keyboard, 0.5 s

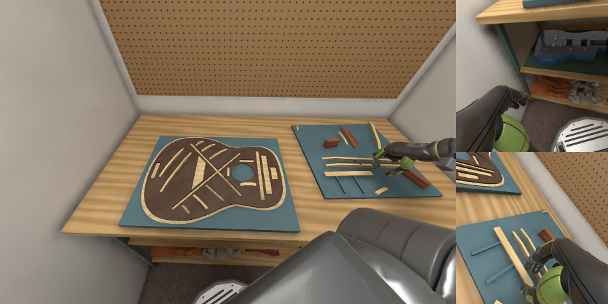R 536 463 370, 2 100 2, -48 -1 88, 23, tips 15 28 124, 24 66 126, 6 66 125, -10 40 66, -21 39 59. L -255 660 -75, 37 92 11, 59 -14 -80, 96, tips 15 12 123, 21 -106 124, 4 -106 125, -13 -107 122, -28 -104 102. Base. Head -29 46. Camera 1433, 0 72 70, 100 0 0

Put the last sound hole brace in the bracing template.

R> d45 f26 s13 k1 e5 j1
